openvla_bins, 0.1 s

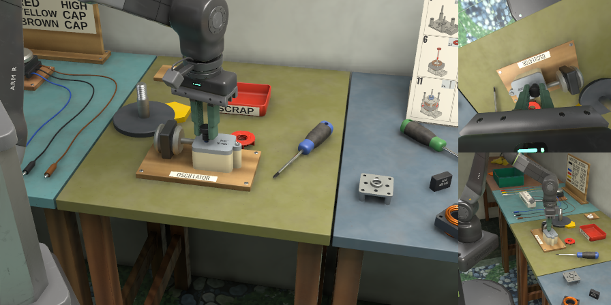R -43 -42 1161, 2 83 56, -88 -25 40, 19. Base. Camera 700, -1 -83 -56

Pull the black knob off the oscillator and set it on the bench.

128 125 126 128 128 128 0 128 128 128
